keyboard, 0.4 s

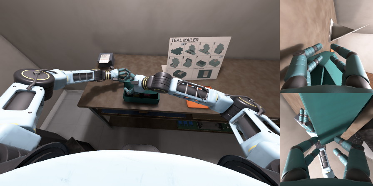R -62 412 332, -67 59 45, -7 55 -83, 38, tips 19 -27 131, 19 27 131, -19 27 131, -19 -27 131. L -82 507 492, 91 31 27, 30 -95 9, 19, tips 18 18 131, 19 -18 131, -19 -18 131, -19 18 131. Base. Head 4 56. Camera 1379, 0 83 55, 100 0 0

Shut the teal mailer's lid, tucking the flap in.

R> d2 f14 w14 k4 j1 x1 L> x1
